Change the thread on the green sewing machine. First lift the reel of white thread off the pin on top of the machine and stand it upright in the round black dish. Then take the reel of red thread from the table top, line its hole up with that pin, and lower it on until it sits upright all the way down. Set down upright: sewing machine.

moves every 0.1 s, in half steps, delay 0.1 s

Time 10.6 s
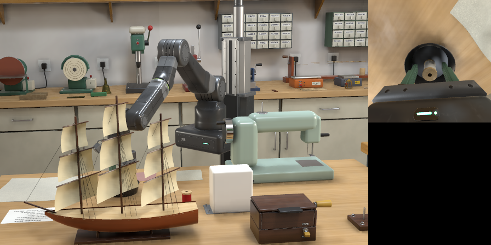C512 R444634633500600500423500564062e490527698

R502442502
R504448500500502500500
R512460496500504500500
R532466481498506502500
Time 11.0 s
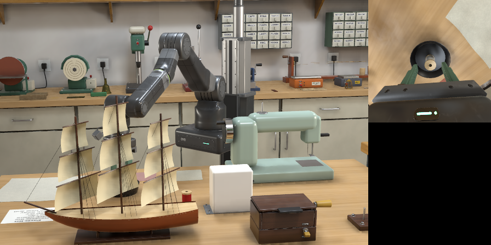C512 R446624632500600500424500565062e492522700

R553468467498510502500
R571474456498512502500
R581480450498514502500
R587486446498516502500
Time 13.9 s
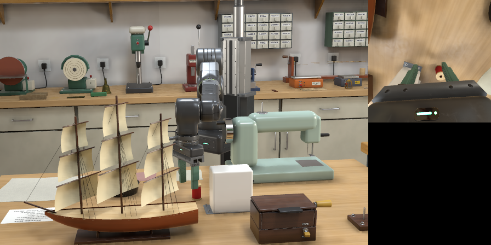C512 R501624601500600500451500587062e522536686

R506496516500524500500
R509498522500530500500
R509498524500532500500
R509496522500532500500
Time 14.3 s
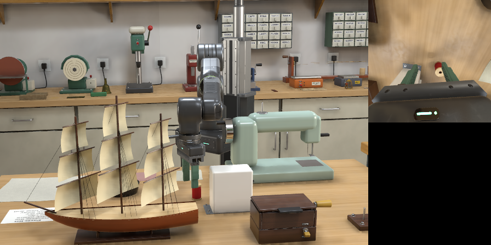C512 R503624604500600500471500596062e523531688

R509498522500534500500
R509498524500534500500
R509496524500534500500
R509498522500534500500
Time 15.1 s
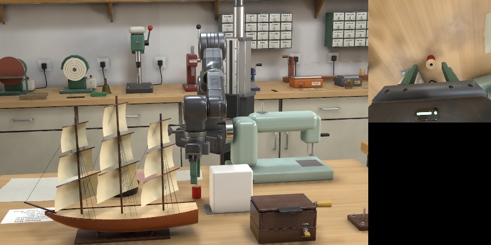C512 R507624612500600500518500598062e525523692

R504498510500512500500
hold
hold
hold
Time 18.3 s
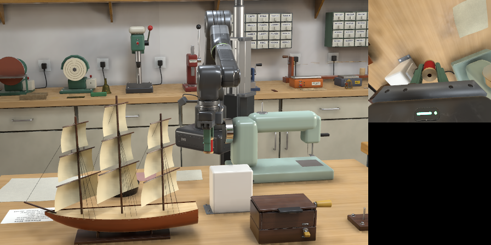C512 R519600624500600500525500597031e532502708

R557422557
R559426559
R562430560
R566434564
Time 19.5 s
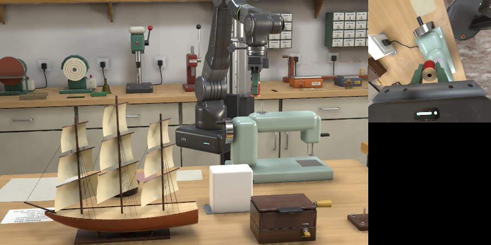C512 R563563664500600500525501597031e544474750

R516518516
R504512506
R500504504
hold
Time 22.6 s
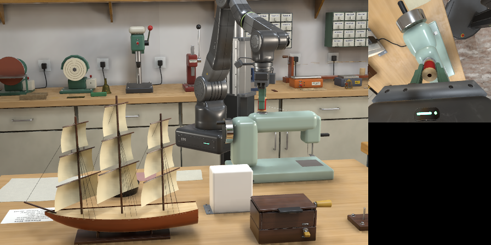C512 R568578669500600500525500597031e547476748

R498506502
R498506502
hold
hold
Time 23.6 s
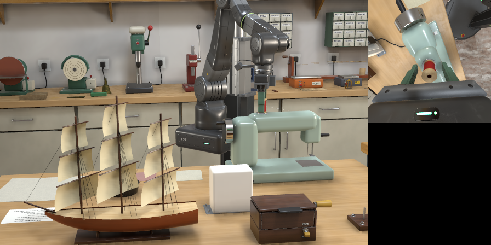C512 R568578669500600500525500597063e547475749

R498424502
R498416502
R498420500
R498438500
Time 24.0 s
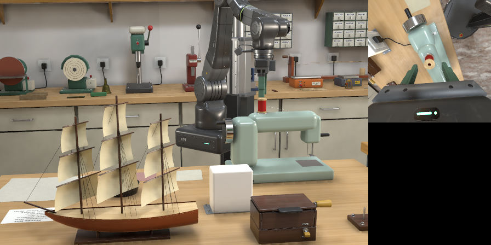C512 R568562669500600500525500597063e544473754

R500462502
R500484502
hold
hold
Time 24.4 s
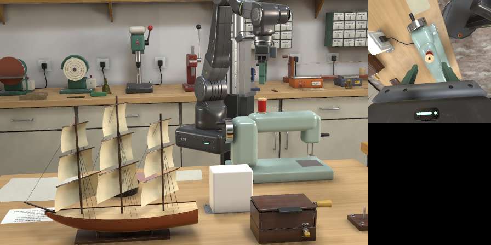C512 R568554669500600500525500597063e544473755

hold
R498498502
hold
hold
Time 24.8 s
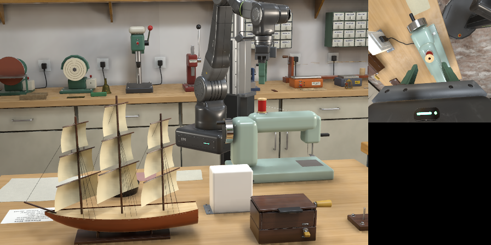C512 R568554669500600500525500597063e544473755

hold
hold
hold
hold
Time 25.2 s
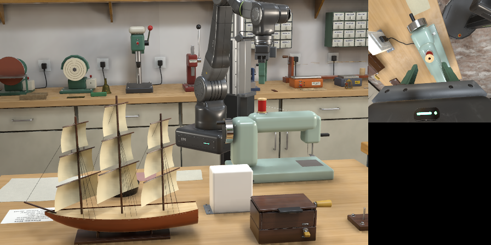C512 R568554669500600500525500597063e544473755

done
